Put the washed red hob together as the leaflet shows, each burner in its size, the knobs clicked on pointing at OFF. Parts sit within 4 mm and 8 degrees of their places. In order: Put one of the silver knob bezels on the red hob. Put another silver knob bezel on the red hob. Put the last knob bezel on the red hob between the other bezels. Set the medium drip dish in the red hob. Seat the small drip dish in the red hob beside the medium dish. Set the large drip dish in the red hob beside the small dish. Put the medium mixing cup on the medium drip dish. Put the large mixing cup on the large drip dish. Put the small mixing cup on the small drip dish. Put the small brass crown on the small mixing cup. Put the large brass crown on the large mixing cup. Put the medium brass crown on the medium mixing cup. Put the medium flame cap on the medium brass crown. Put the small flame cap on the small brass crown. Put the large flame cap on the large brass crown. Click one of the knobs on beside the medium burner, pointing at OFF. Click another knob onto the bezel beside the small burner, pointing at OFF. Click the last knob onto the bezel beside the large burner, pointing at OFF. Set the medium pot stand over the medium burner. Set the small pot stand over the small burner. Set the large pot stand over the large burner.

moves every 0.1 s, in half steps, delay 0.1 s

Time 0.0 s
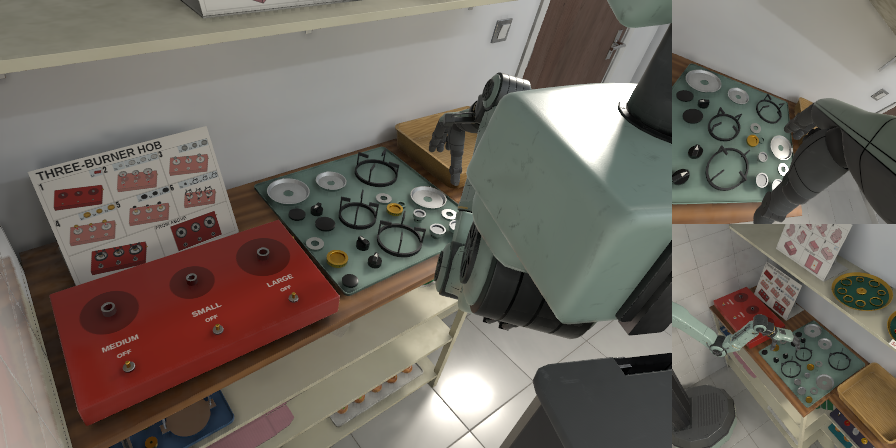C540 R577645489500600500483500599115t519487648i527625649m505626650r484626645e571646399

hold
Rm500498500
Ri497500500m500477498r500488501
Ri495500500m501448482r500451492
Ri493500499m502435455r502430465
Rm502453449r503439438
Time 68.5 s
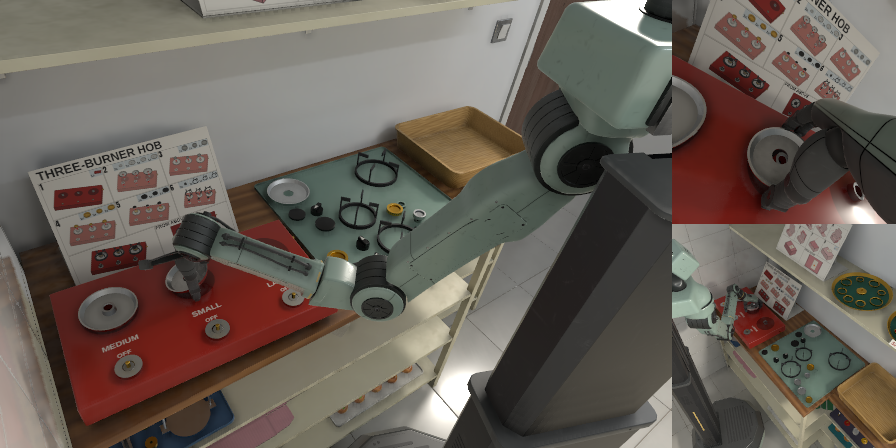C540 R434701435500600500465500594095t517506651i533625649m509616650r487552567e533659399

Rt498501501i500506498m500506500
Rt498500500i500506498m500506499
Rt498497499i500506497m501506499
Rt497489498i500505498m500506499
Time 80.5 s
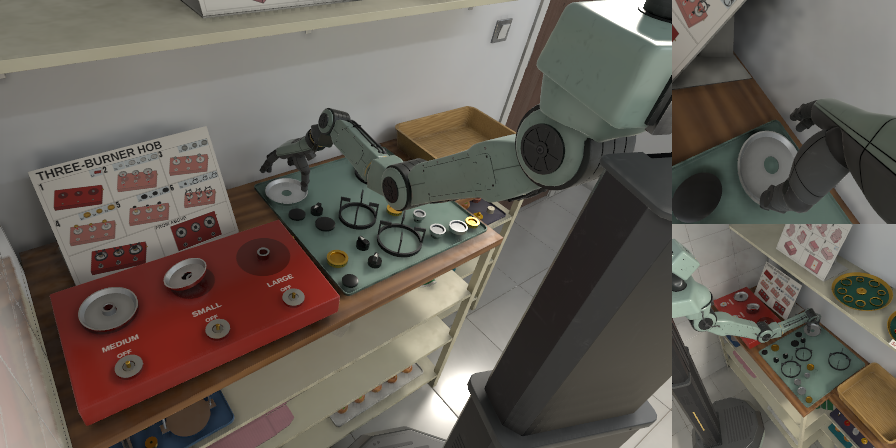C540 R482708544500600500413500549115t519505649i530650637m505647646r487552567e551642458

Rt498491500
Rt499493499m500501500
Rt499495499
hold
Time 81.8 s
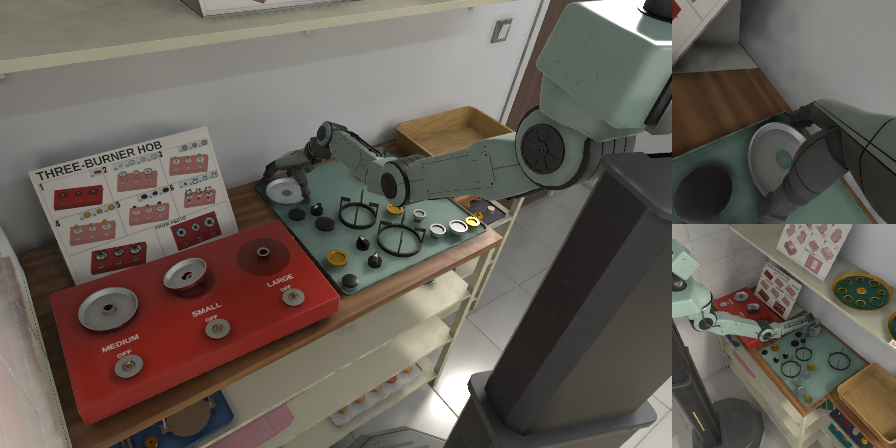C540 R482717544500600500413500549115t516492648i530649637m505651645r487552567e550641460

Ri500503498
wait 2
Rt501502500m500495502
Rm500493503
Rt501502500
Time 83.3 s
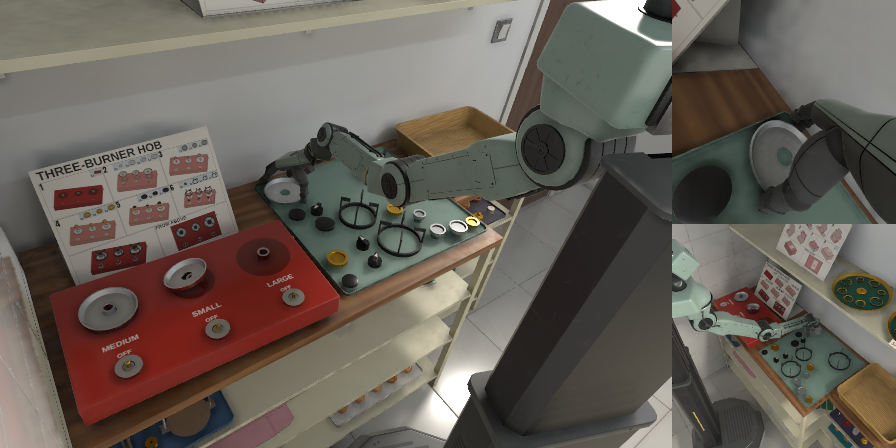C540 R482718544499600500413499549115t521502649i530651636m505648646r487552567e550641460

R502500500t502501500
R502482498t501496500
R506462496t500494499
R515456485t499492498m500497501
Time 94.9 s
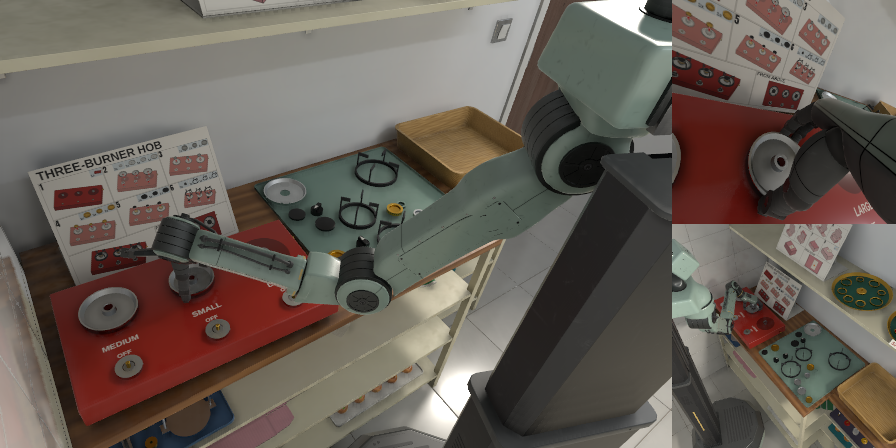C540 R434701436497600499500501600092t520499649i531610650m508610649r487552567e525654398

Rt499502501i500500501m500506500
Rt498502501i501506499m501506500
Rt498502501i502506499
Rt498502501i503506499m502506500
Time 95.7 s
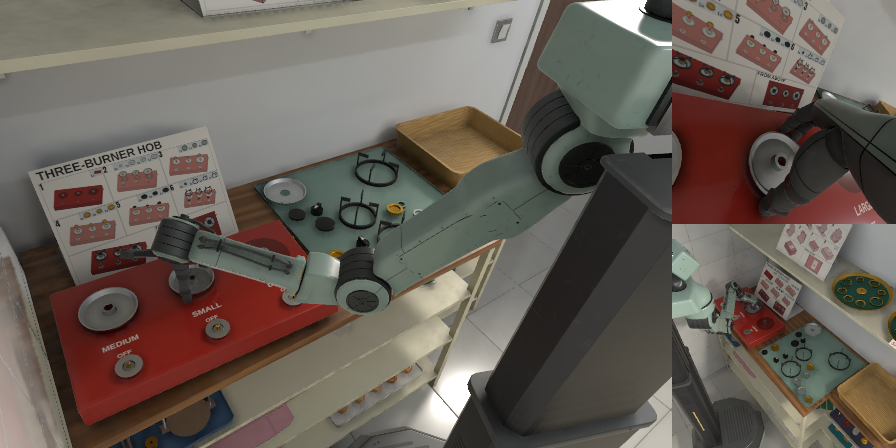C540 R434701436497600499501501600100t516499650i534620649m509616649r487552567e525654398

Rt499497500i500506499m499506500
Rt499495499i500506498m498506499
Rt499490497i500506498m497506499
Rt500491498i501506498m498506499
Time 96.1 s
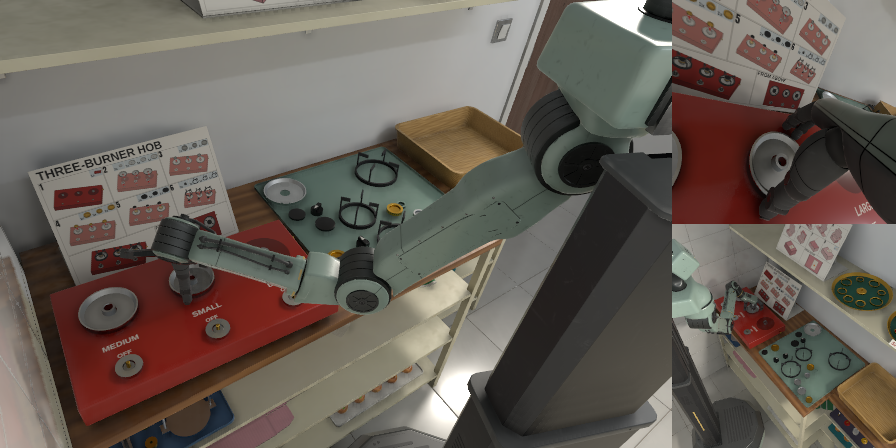C540 R434701436497600499500501600109t515496650i534628647m509621648r487552567e525654398

Rt502495499i501506498m499506499
R502498500t502500500i502517492m501519496
R502482502m503523493
R506464506500498500500i499511494m501515497
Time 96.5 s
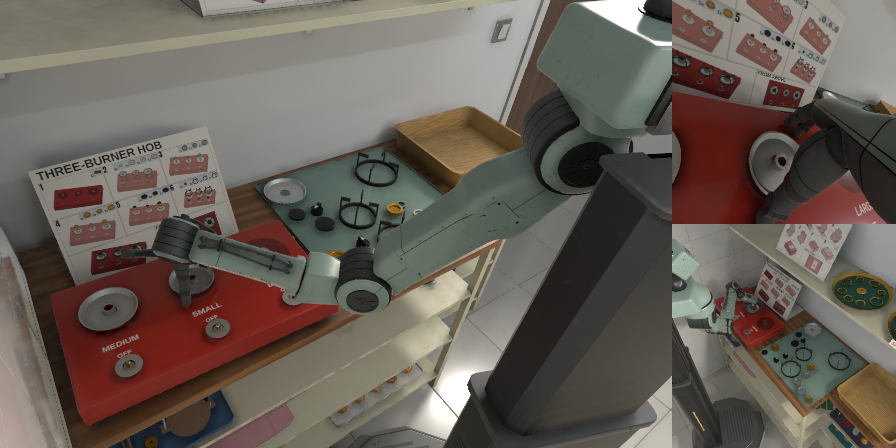C540 R434701436497600499500501600115t517489648i535638643m507632646r487552567e525654398

R525460523500490500500t500501501i497504498m499505501
R546468540500480500500i496502498m497500503
R567482554500474500500m497502502
R579494560500472498500i498501499m498504500
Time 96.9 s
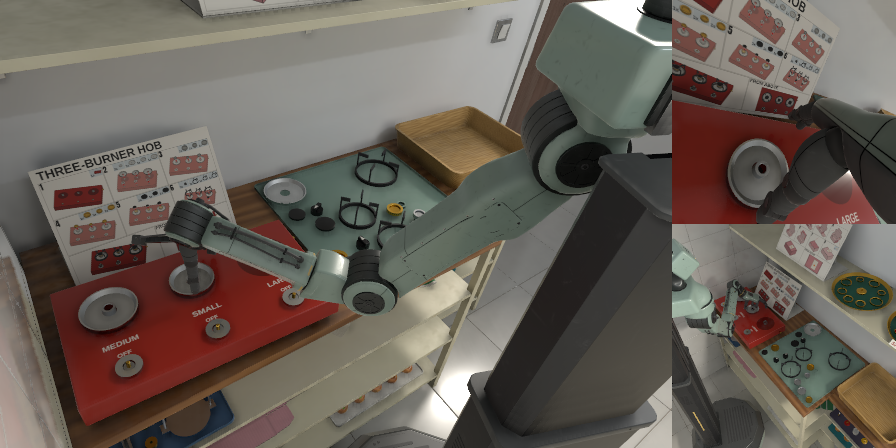C540 R440694441497600499492501600115t517491648i533648638m507647644r487552567e531658400

R585500557500472498500m499503500
R587502555500472500500i499504497
R587502553502472500500
R587500553502472498500
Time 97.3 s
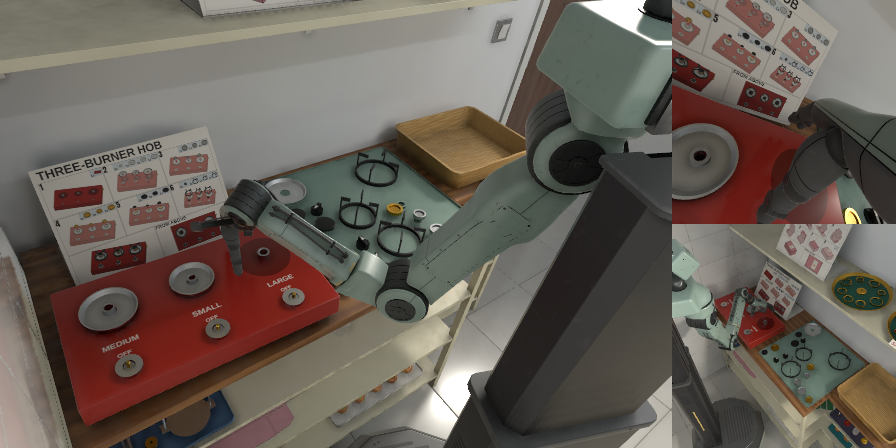C540 R458693454498600498470501596115t517491649i531645640m505651644r487552567e549667404

R587500553500472498500
R587502555500472500500
R585502557500472500500
R581500560502470498500
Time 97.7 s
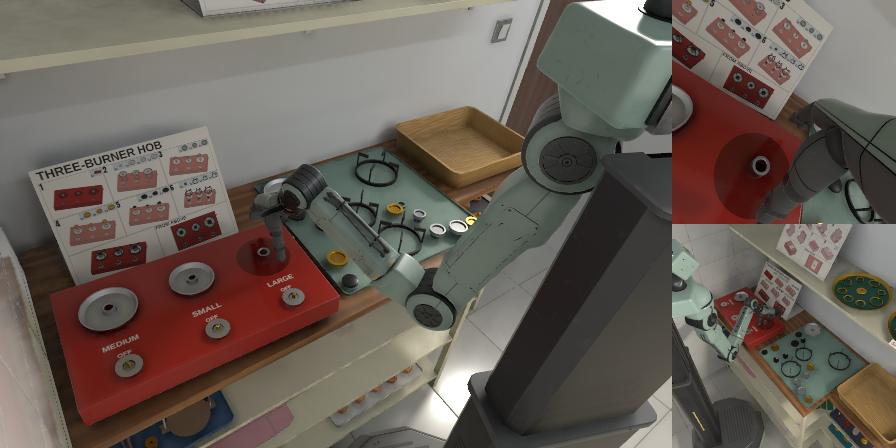C540 R478693466498600498450501587115t517491649i530645640m505651644r487552567e565672404

R578500566502470498500
R570500572500470498500
R562502579500468498500
R551502585502466500500
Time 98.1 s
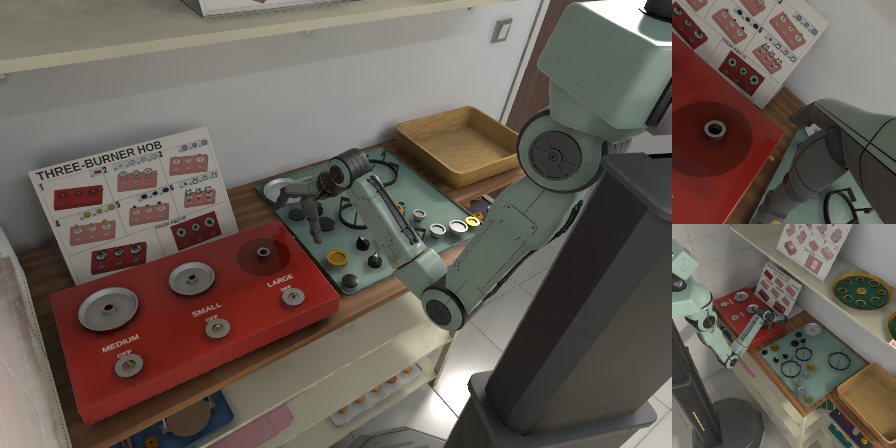C540 R495693480499600498431501572115t517491649i530645640m505651644r487552567e573673407

R533500594502466500500
R519500599502468498500
R499500600502470498500
R485500599502472500500
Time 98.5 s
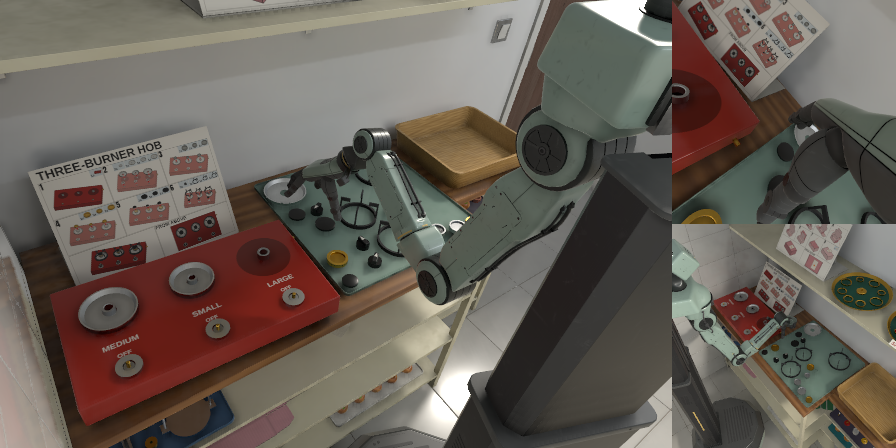C540 R503693501500600498414501552115t517491649i530645640m505651644r487552567e570669421

R473498594502474500500
R465498586502478500500
R460498576502482500500
R458498568502484500500
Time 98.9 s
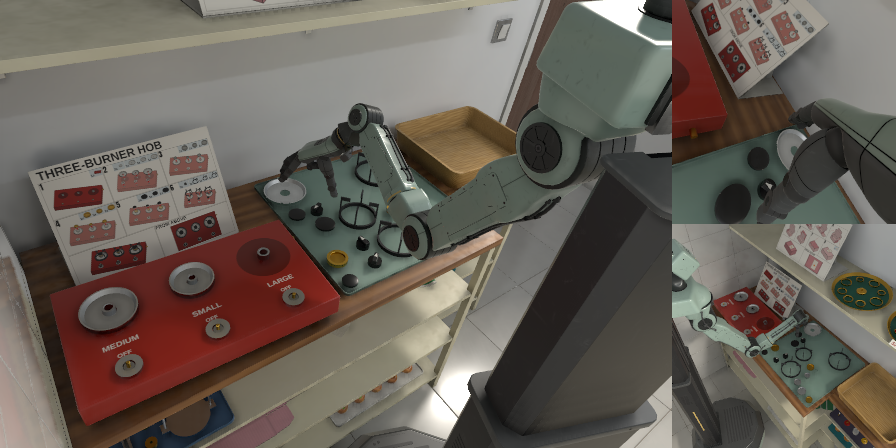C540 R498693522501600498406501533115t517491649i530645640m505651644r487552567e563658443

R457500564502486500500
R457500556502488500500
R459500550502490502500
R462500542502492502500
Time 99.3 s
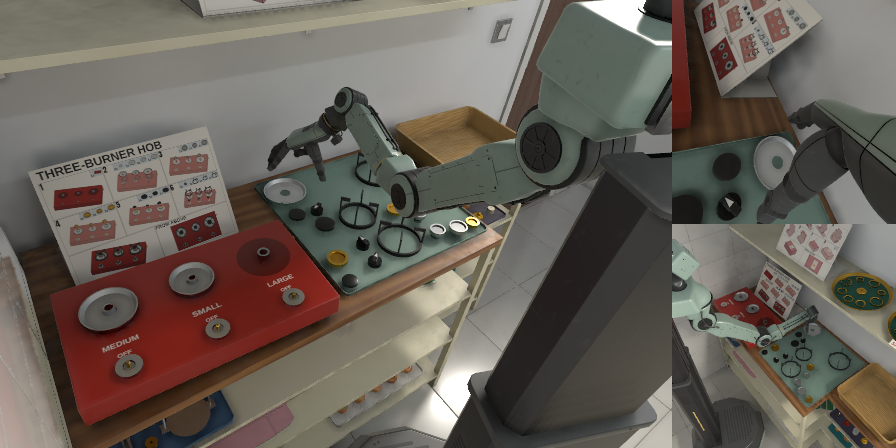C540 R489693537501600498402502522115t517491649i530645640m505651644r487552567e555644459

R466500536504494500500
R473500525504496500500
R487500511502498500500
R496500500
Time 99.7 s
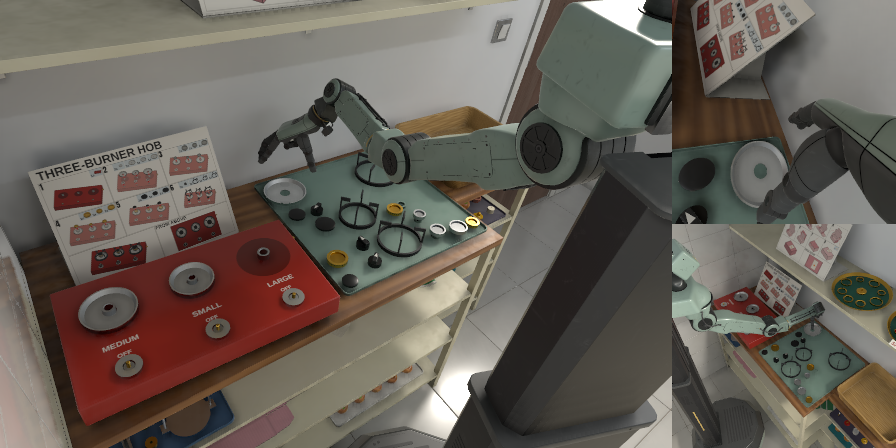C540 R482693545501600500401501516115t517491649i530645640m505651644r487552567e550630468

hold
hold
R500506500
R500518500e500518500
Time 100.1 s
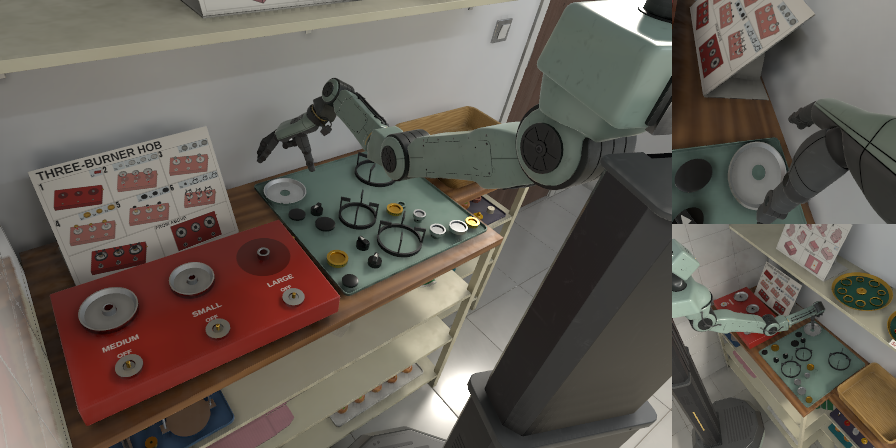C540 R482693545501600500401501516115t517491649i530645640m505651644r487552567e549630468

R500534500e500536500
R500546500e500544500
R500548500e500542500
R500546500e500540500
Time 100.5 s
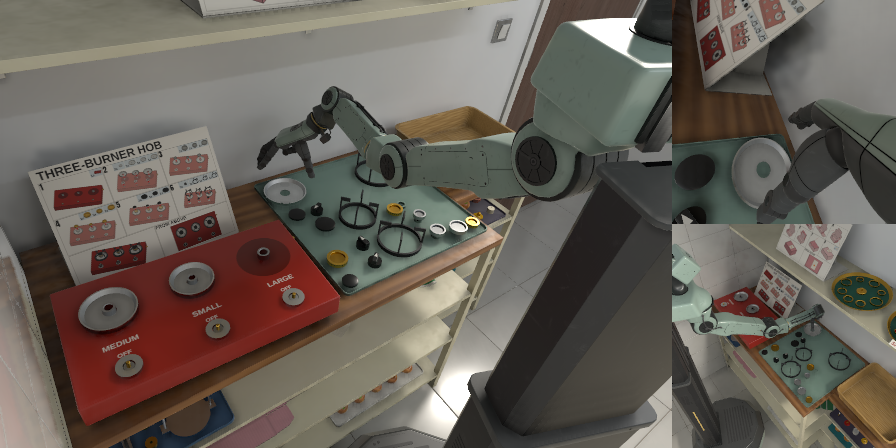C540 R482700545501600500401501516115t517491649i530645640m505651644r487552567e549636468

R500536500e500540500
R500518500e500534500
hold
hold
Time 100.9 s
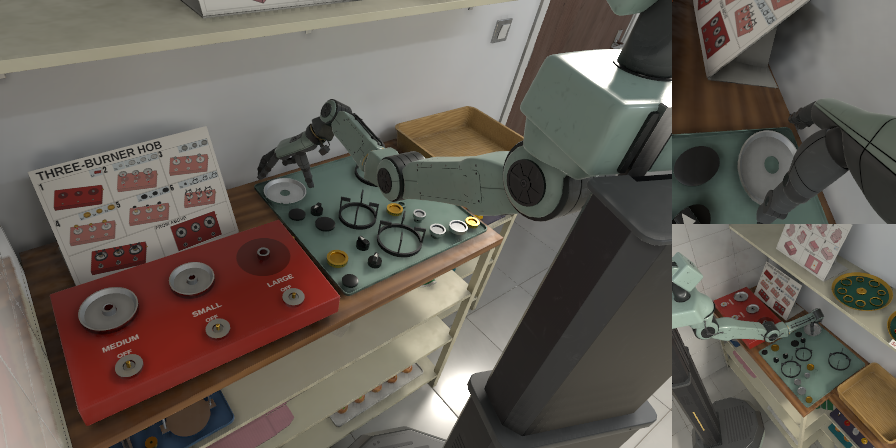C540 R482708545501600500401501516115t517491649i530645640m505651644r487552567e549645468

R500500498
hold
hold
R500526498i500503498
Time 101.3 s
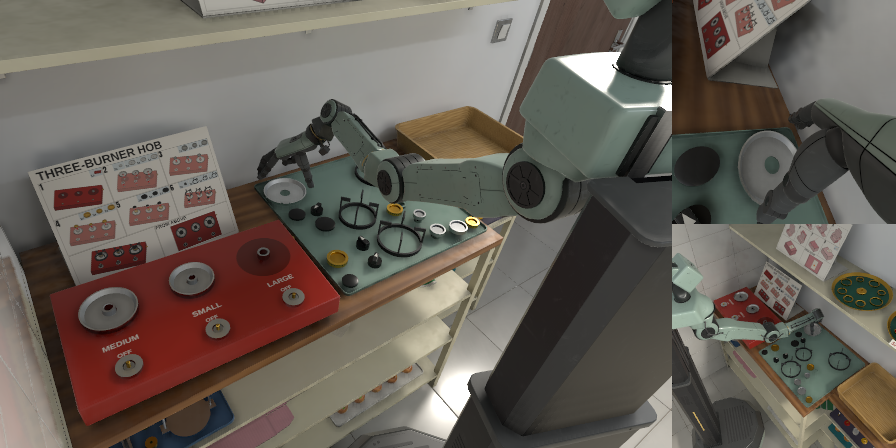C540 R482708545501600500401501516115t517491649i530645640m505651644r487552567e549645468

R500548498
R502544498
R502528500
R500520500
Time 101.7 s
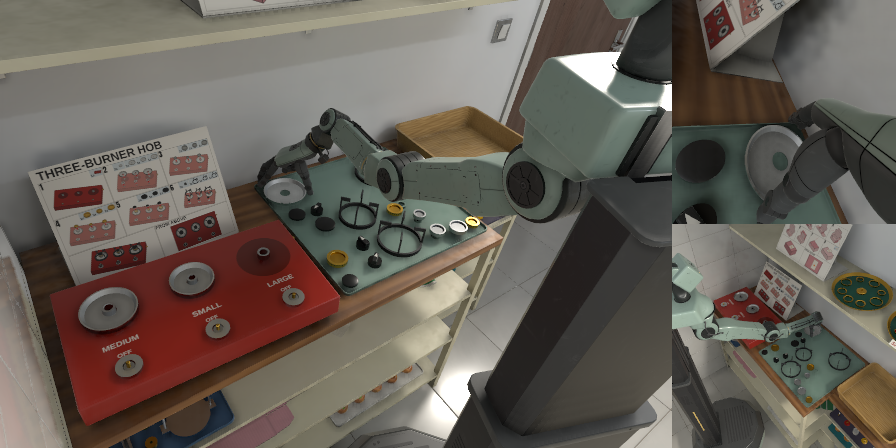C540 R482715545501600500401501516115t517491649i530645640m505651644r487552567e549644469

R500514500
hold
R500502500
hold
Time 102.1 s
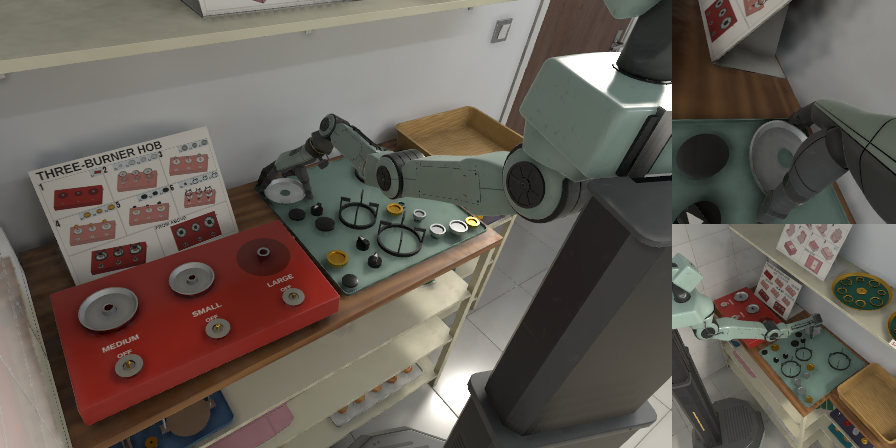C540 R482719545501600500401501516115t517491649i530645640m505651644r487552567e549643469

hold
Rt501501500m500493503
Rt501498499m499493503
Rm499493503
Rt501502500m500493503
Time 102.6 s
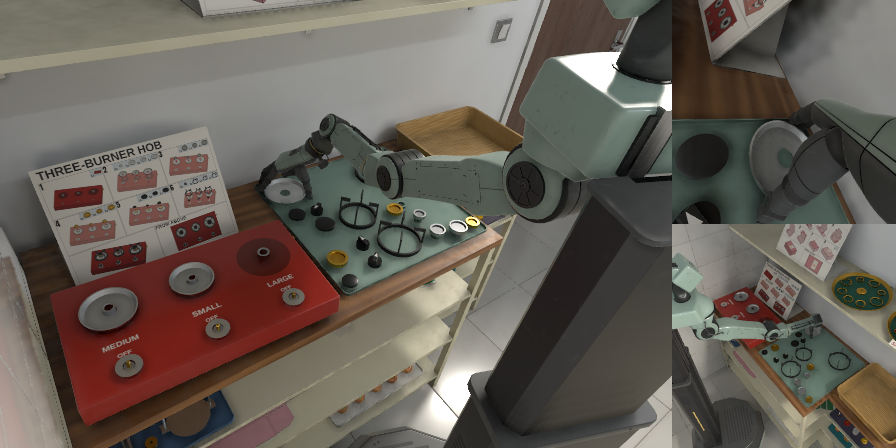C540 R482719545501600500401501516115t518491648i530645640m505645647r487552567e549643469

Rt501505500m500493502
Rt501507501m500493502
Rt501507500m500493502
Rt504510501m500493502
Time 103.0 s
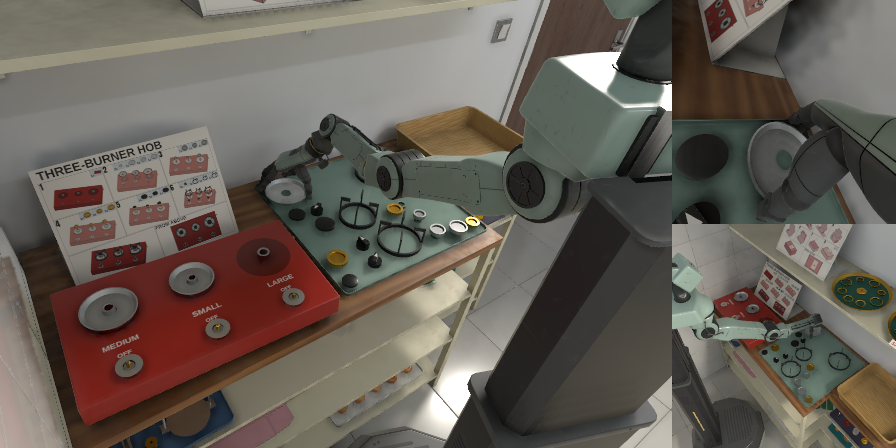C540 R482718545501600500401501516115t519494648i530645640m505640649r487552567e549643469

Rt504513501
Rt504517501
Rt503517501
Rt502513501m501491503
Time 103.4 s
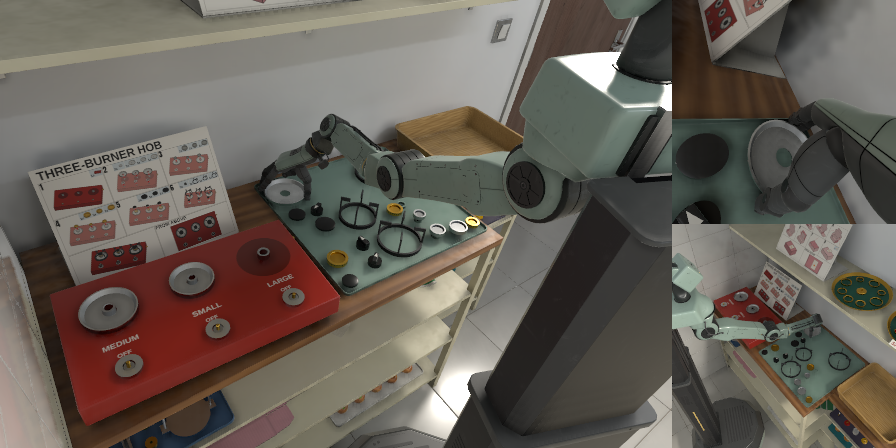C540 R482719545501600500401501516115t524500649i530645640m504643648r487552567e549643469

R500496498t500507501
R502480496
R508466494
R521466483
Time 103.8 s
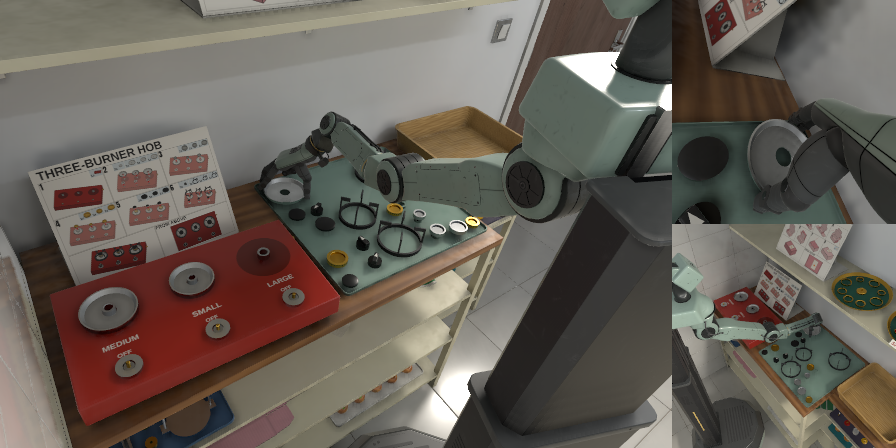C540 R482716544501600500401501516115t526499649i530645640m504643648r487552567e549645468

R531474472
R534480466
R538480460
R543482450498498500500
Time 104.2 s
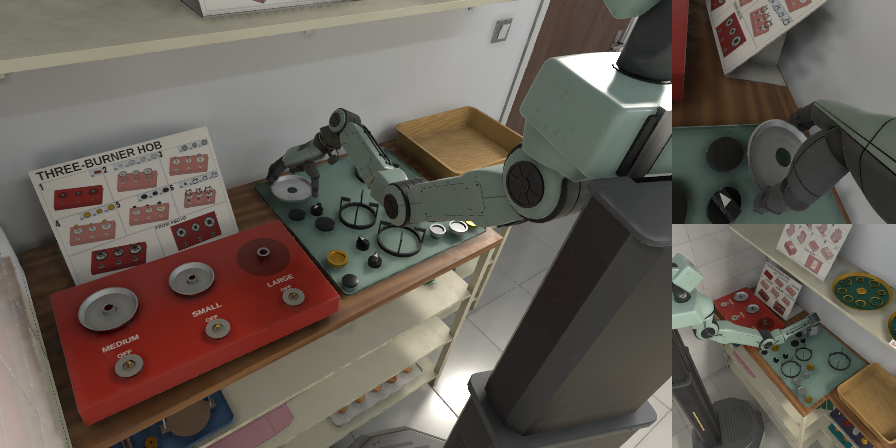C540 R489710538501600501401501516115t526499649i530645640m504642648r487552567e554656461

R547482445
R549480437
R546478429
R540478420
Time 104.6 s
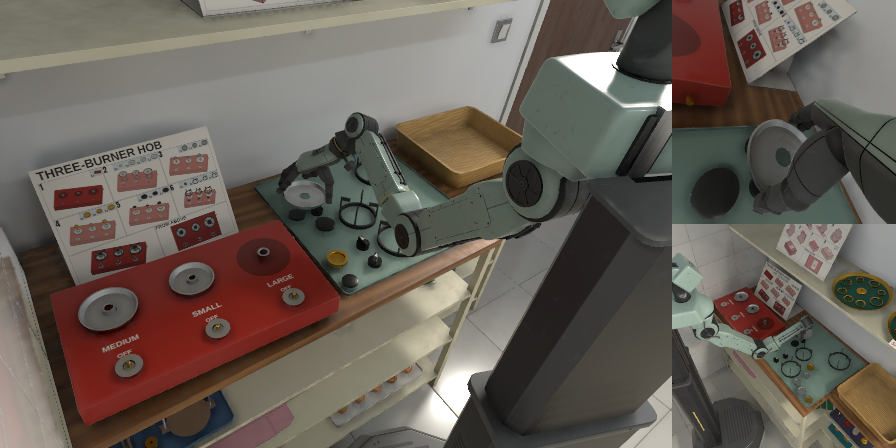C540 R499705525500600501401500516115t526499649i530645640m504642648r487552567e562668450

R531478410
R515478403
R493476402
R471478405
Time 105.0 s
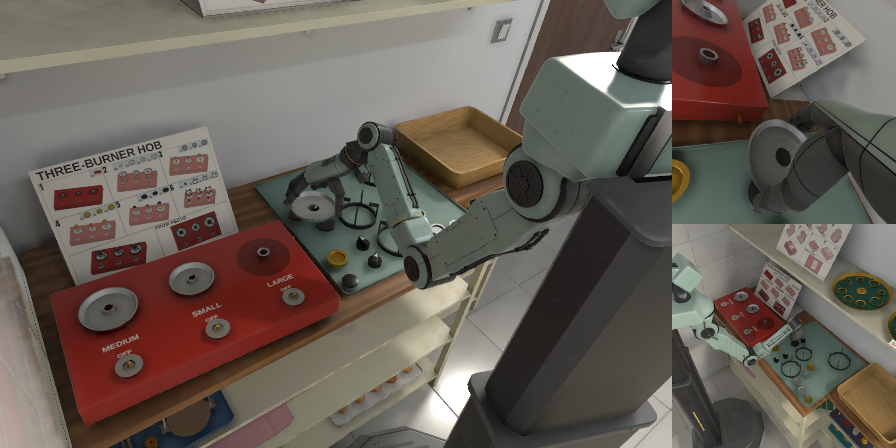C540 R504700505500600501401500516115t526499649i530645640m504642648r487552567e567678436

R451480411
R437482417
R432484424498500500500
R432486424
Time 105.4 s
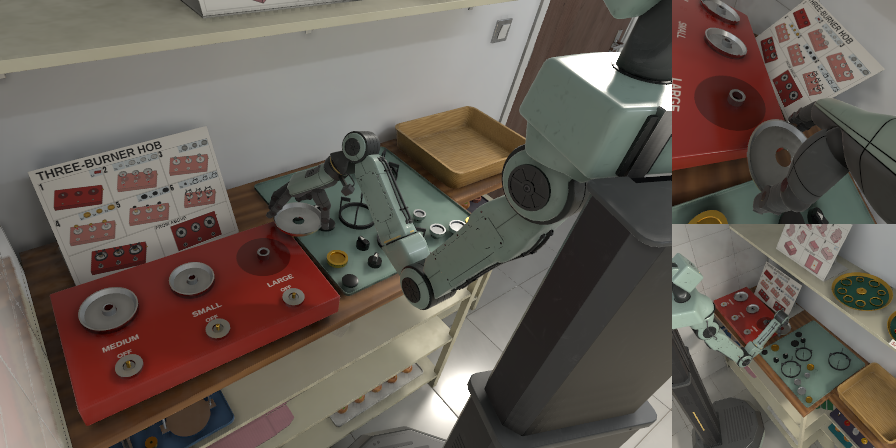C540 R493696485501600500401501516115t526499649i530645640m504642648r487552567e565682425

R432488422
R440492423
R454496424
R468500434
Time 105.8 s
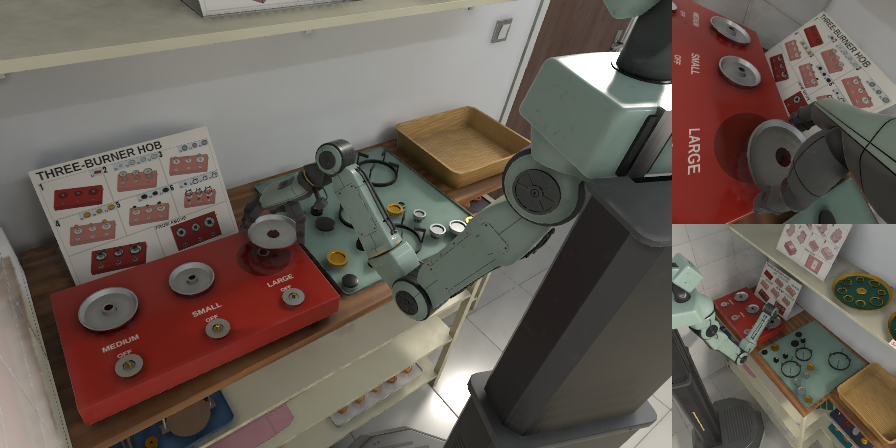C540 R479694468501600500401501516115t526499649i530645640m504642648r487552567e561683419

R481504447
R492506466
hold
hold
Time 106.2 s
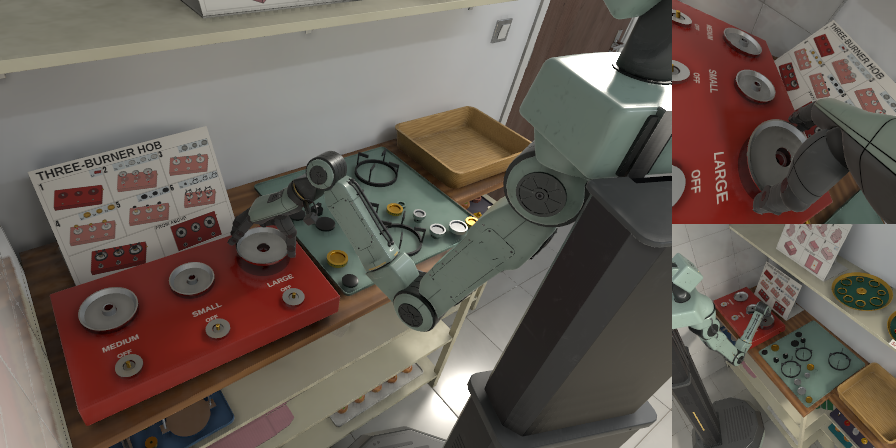C540 R475694458501600500401501516115t526499649i530645640m504642648r487552567e561684413

hold
hold
R500502500
R500506502
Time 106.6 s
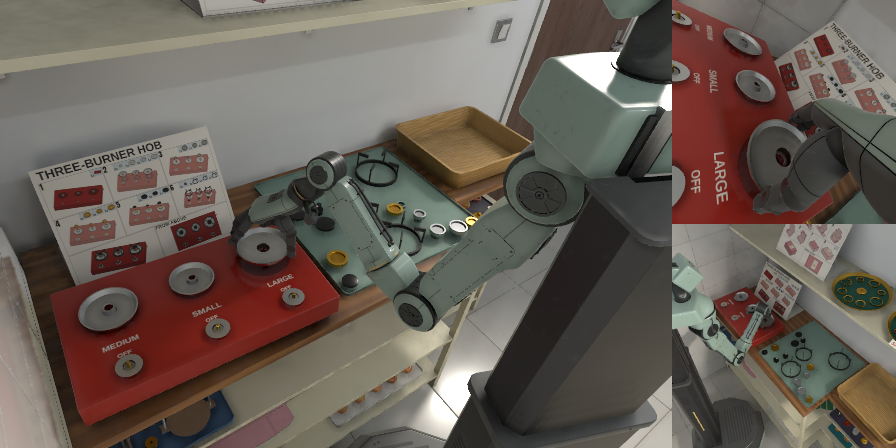C540 R475694458501600500401501516115t526499649i530645640m504642648r487552567e561684413

R500508502
R500510500
R500510500
R502508500
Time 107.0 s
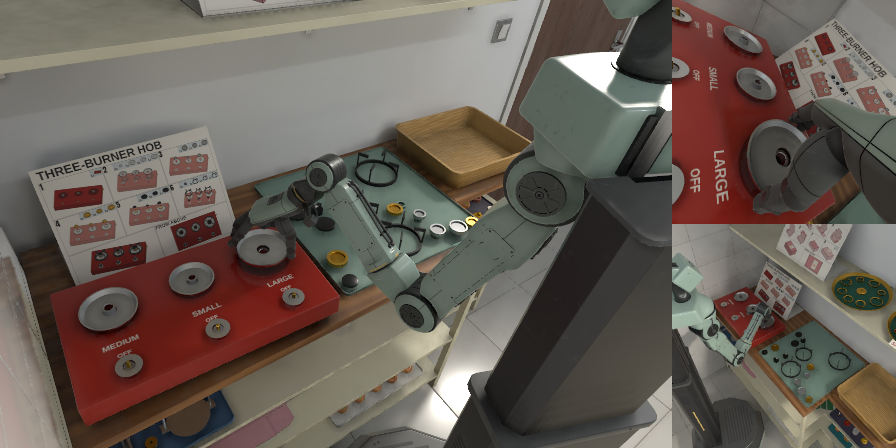C540 R475697459501600500401501516115t526499649i530645640m504642648r487552567e562684413

R502508500
R500508500
hold
hold
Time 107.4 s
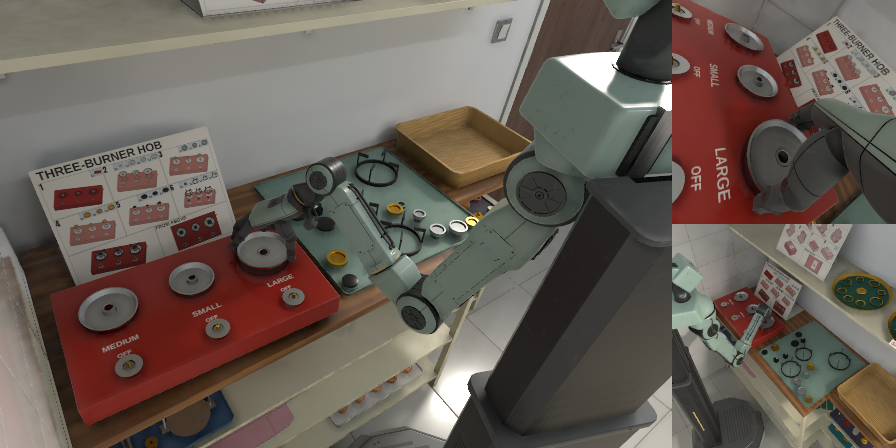C540 R475698459501600500401501516115t526499649i530645640m504642648r487552567e563685412

hold
R500506500
R500514500
R500514500
R500510500
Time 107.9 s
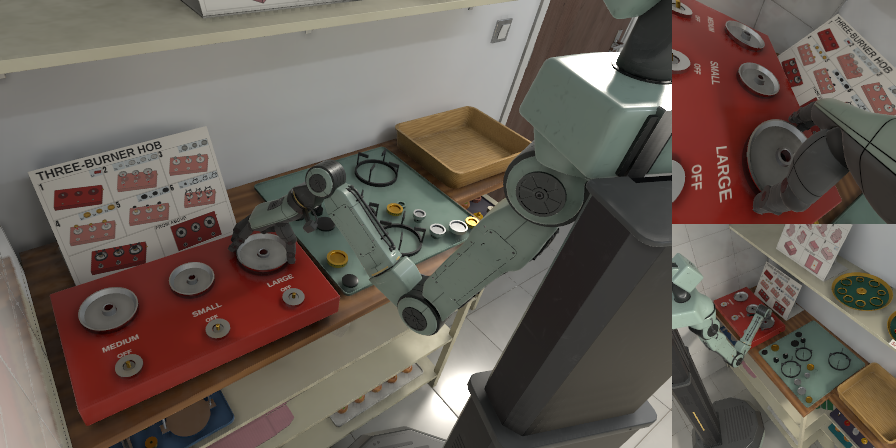C540 R475700459501600500401501516115t526499649i530645640m504642648r487552567e563685411

hold
hold
hold
Rt498498500m500507497
Rt497502501
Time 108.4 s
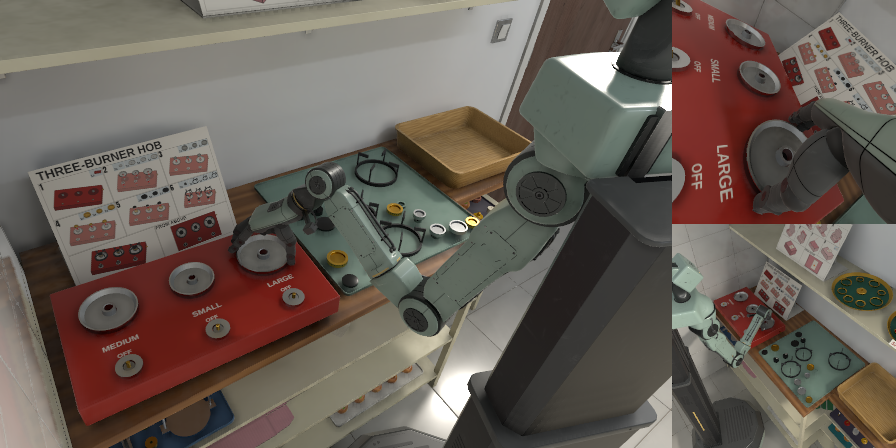C540 R475701459501600500401501516115t526499649i530646639m504642648r487552567e564685411

Rt496502501m500507497
R500502500m500505498
R500502500t497502501i500503498m500502500
hold
hold
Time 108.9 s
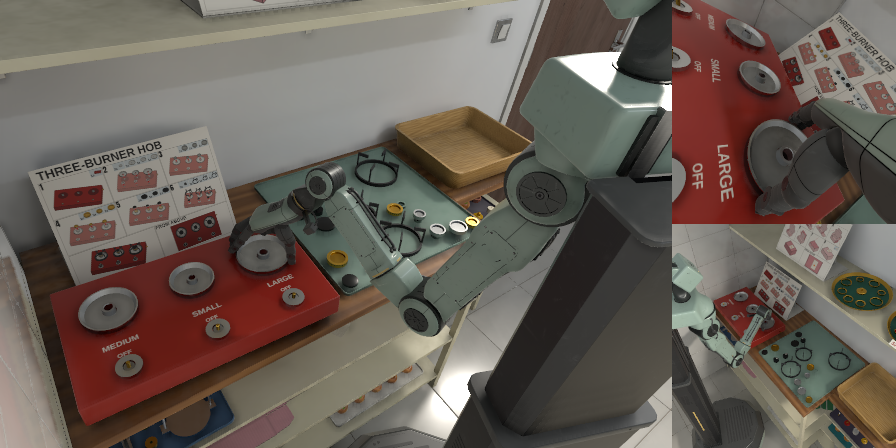C540 R475701459501600500401501516115t522499650i530646639m504651645r487552567e564685411

Rt499499500
Rt499496500
Rt499493499
Rt499489497
Rt499483494
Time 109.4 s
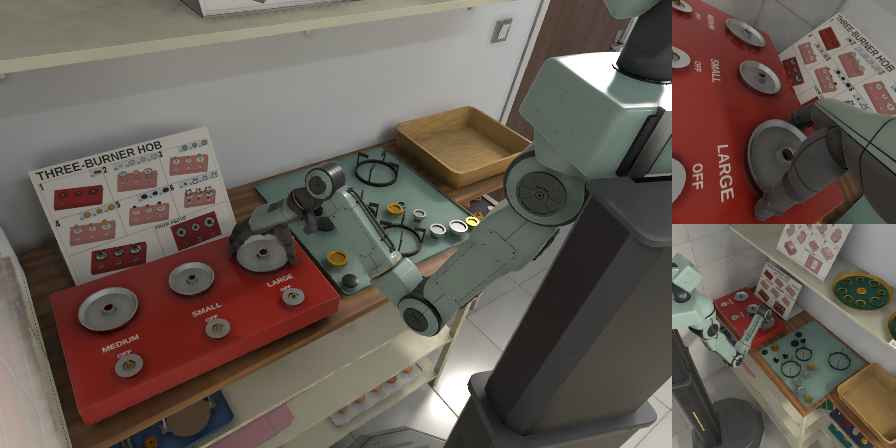C540 R475701459501600500401501516115t520494649i530646639m504651645r487552567e564685411

R502498500t498476489i501503498
R500488500t500492497
R500478500t502506503m501500500
R500474500t503515506
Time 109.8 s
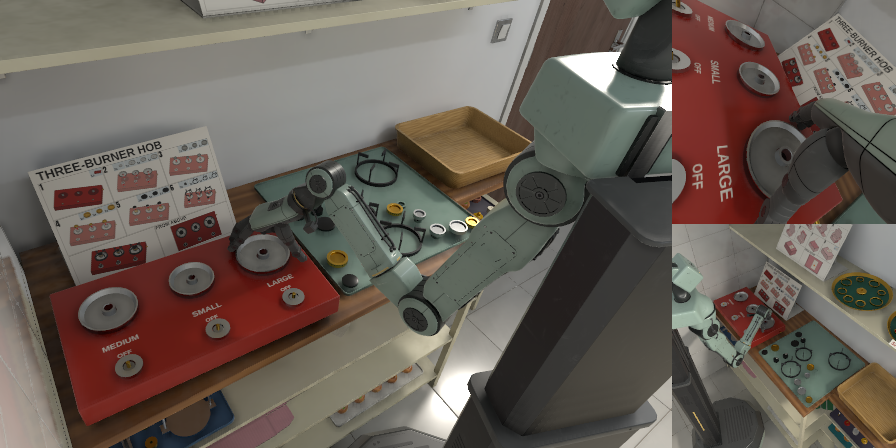C540 R475700459501600500401501516115t519475642i530647639m504651645r487552567e563685411

R500474500t502512504m501500499
R500484500t501506502
Rt500503501
hold
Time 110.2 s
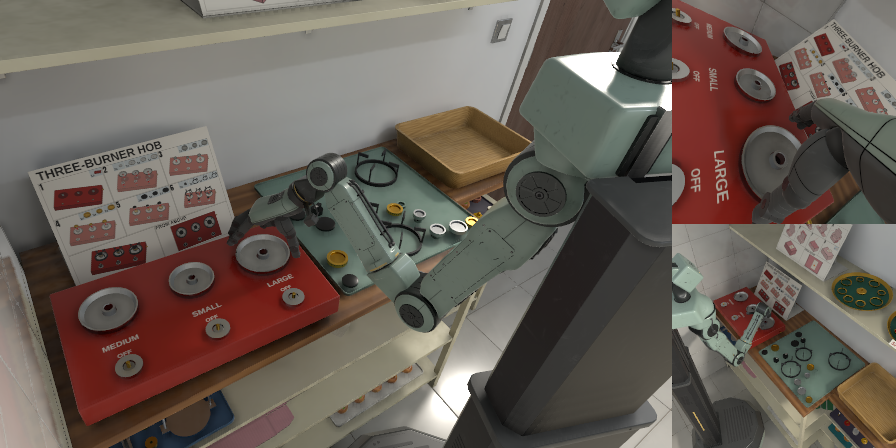C540 R475696459501600500401501516115t522489648i530647638m505651644r487552567e562684413

hold
R512488505500504500500t498505500i500475511m503472505r500496513
R529476512500510500500t497508500i500471511m503468505
R549484521500518500500t498510500i500473508m502470504
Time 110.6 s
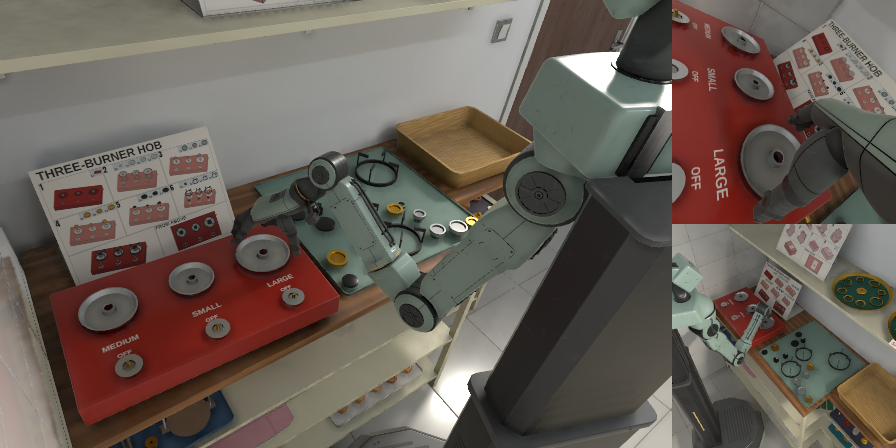C540 R477694459501600500402501518115t521493649i530633646m507636648r487549574e562684413

R568498528500524500500t499510500i500487501m500486501r500500503
R582504536500528500500t500510500i500492500m500490501
R590506539500532500500t500511500i500492500m500491500
R592508539500534498500t500509500i500490500m500489500
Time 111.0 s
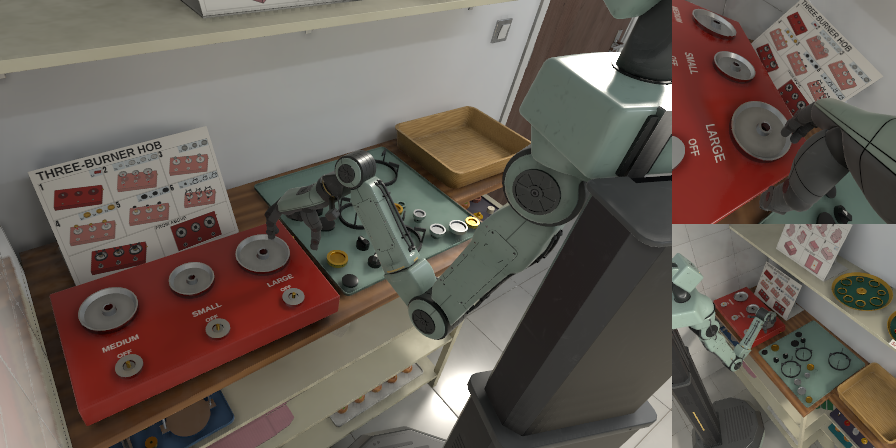C540 R493693466500600500407500537087t520506649i530612650m508612650r487548580e569686410

R592508539500534498500t500507500i500489500m500489500
R592508539500534498500i500489500m500489500
R592508541500534498500t500503500i500495500m500495500
R592508541502532498500t500503500i500495500m500495500
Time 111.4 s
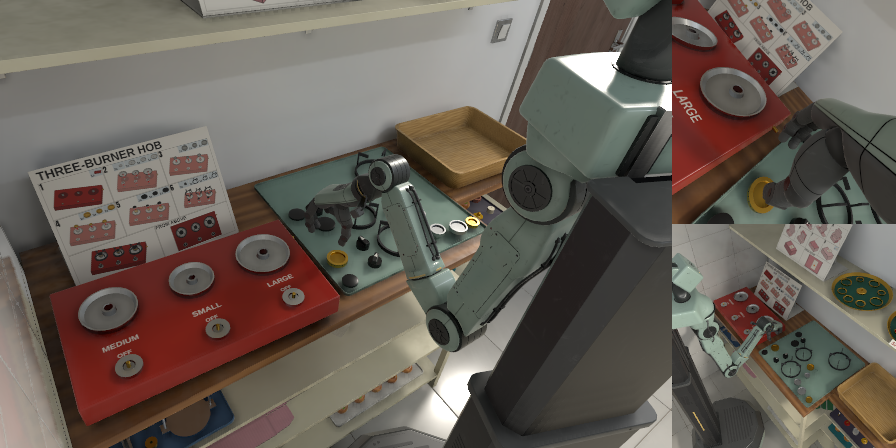C540 R514695475499600499420500560065t520514649i530599650m508599650r487548580e578688404

R592508539502532498500t500499500i501500500m500499500
R592506541500534498500t501512499i500493500m500493499r500500498
R592506541500534498500t499500500i500499500m500498500r500501500
R592506541502534498500t500506499i500496499m500496499
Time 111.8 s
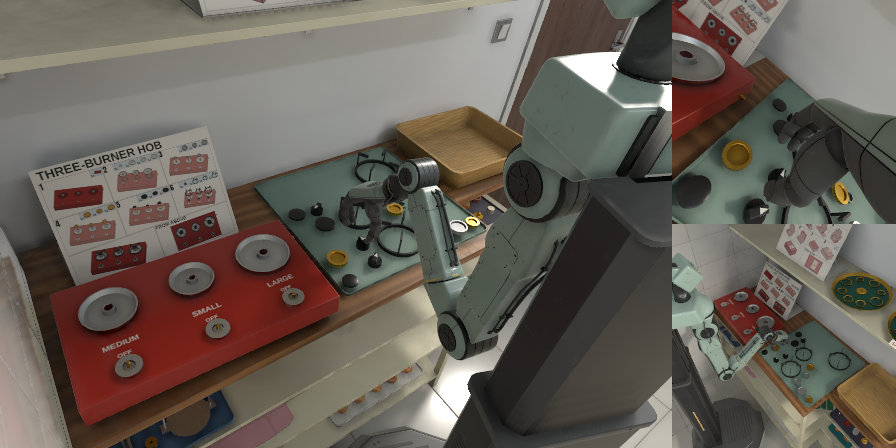C540 R535696484499600499438500578055t520520649i531594650m508594650r487548579e583689400

R592508541502534498500t499496500i500501500m500502500r500500501
R592508541500534498500t500498500
R592508541500534498500
R590508541502534498500
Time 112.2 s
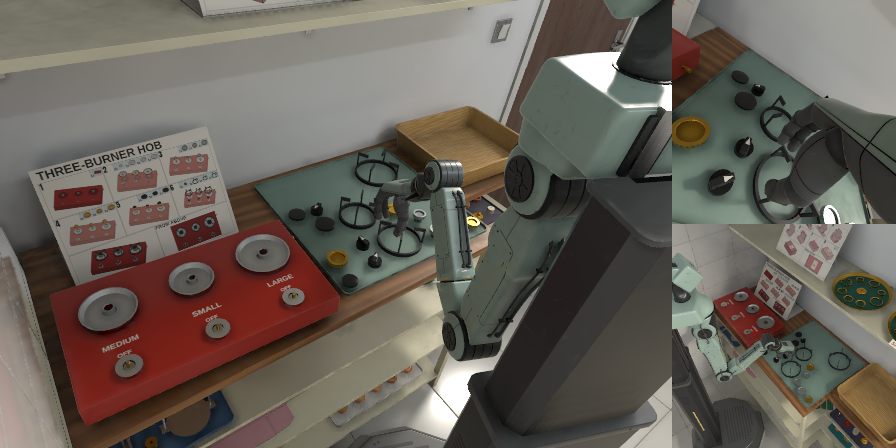C540 R555698493499600499460500592057t519519648i531594650m508595649r487548580e585689398

R592508541502534498500
R592510541500532498500
R590512541500532498500
R584518537502530496500
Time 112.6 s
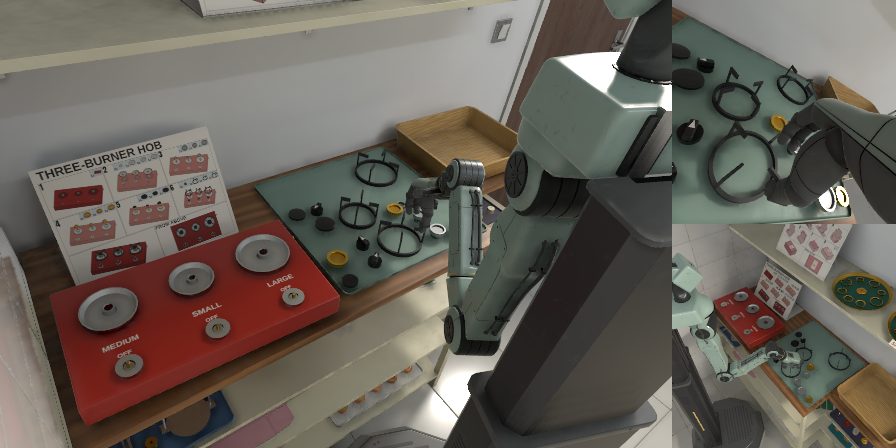C540 R576700502498600499484501599057t519518648i531595650m508595650r487548580e586689400

R574522534502528496500
R558520527500522498500
R541516520500516498500
R523510511502508498500
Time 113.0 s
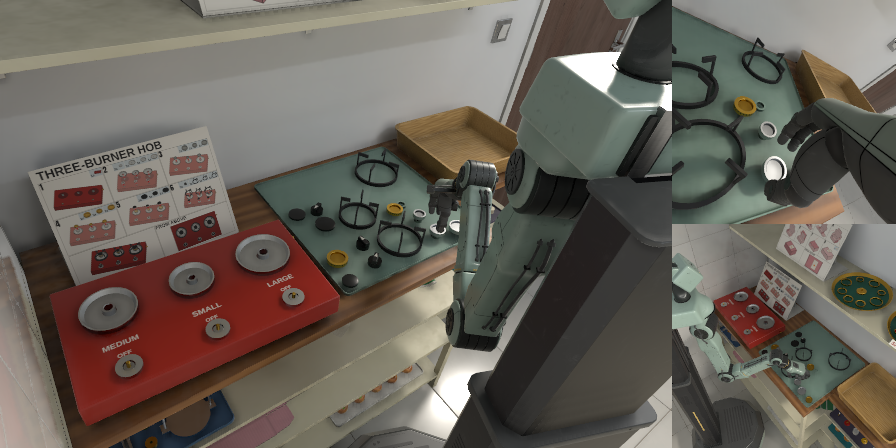C540 R590704508499600499503501600057t519518648i531595650m508595650r487548580e587689403

hold
hold
hold
hold
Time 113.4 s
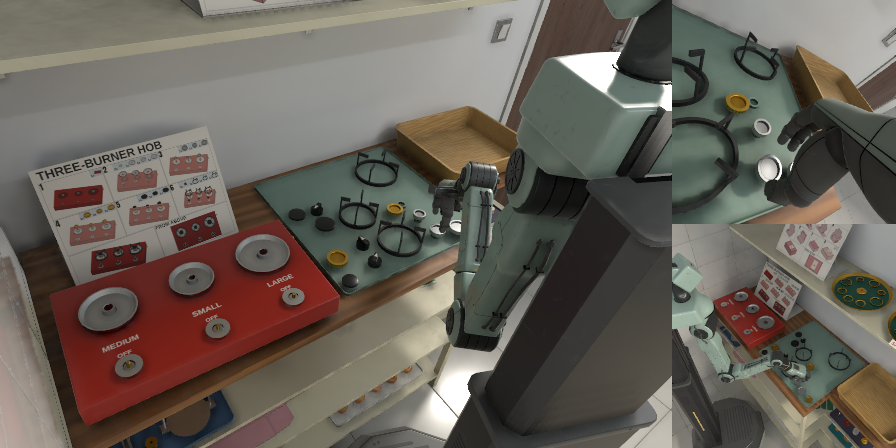C540 R592705509500600500505500600057t519518648i531595650m508595650r487548580e587689404

R500508502
R500516502
R500528500
R500536500
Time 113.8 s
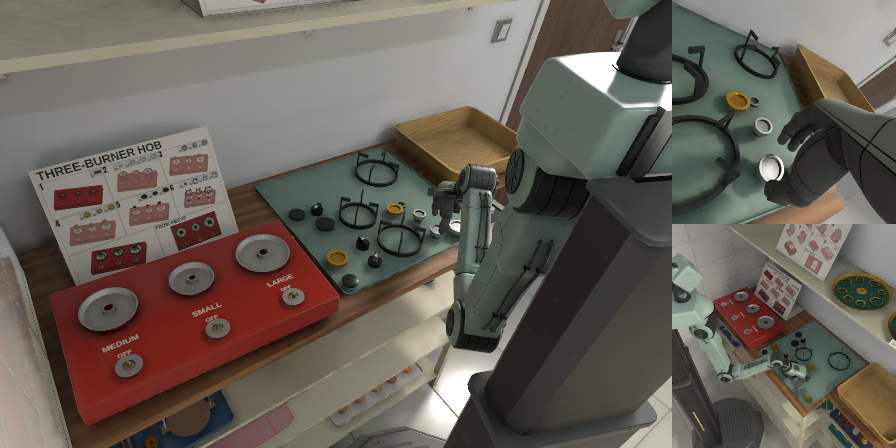C540 R592707509500600500505500600057t519518648i531595650m508595650r487548580e587689403

R500532500
R500524500
R500516500
R500512500
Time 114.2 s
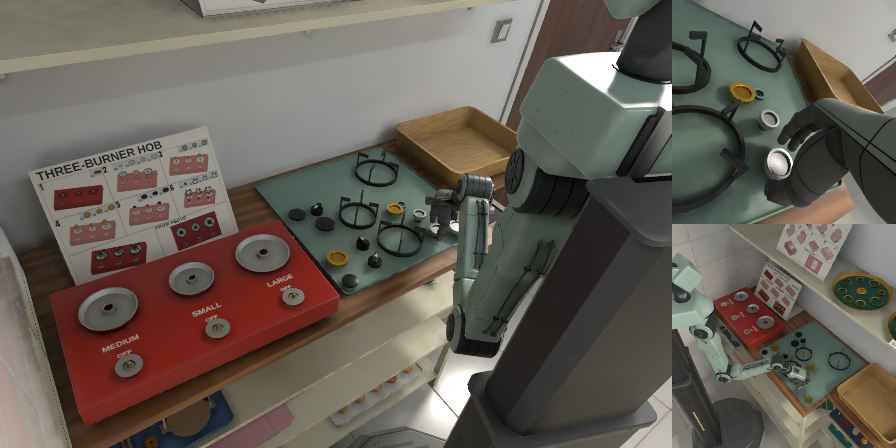C540 R592714509500600500505500600057t519518648i531595650m508595650r487548580e587689400

hold
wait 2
Rt500504500i500497500m500497500
Rt500505500i500495500m500496500
Rt500505500i500495500m500496500
